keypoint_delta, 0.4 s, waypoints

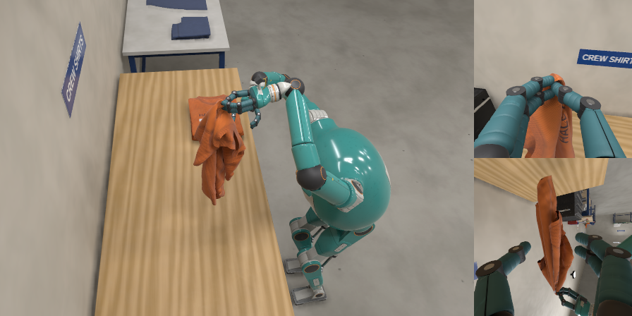R 61 1186 1366, -32 31 -90, 94 1 -33, 70, tips 0 -44 146, 12 43 146, -12 43 146. L -11 871 1090, -97 13 -22, -22 0 97, 0, tips 0 5 146, 12 -6 147, -12 -3 146. Base. Camera 2375, 2 72 70, 100 -3 0

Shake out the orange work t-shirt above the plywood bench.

R504481451504498498495497500t500500500i500500500m500500500 L489501494506497472514497465t500471481i500524486m500522487 B500500500
